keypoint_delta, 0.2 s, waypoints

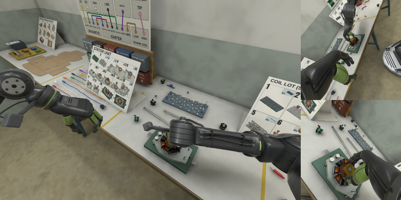R 95 509 324, -1 100 1, 24 -1 97, 38, tips 17 18 125, 24 70 126, 6 71 126, -10 42 56, -22 42 51. L -214 376 276, -1 100 -1, -96 -1 -26, 33, tips 15 -23 124, 24 -70 125, 6 -71 125, -10 -40 66, -22 -39 59. Base. Head 6 41. Camera 1381, 0 66 75, 100 0 0

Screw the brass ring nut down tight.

R499500499518500492484500508t499496500i500504500m500504500r500499500l501499501 L500500500505500500496500498t500500500m500499500r500500499l500500499 B500500500 E501500
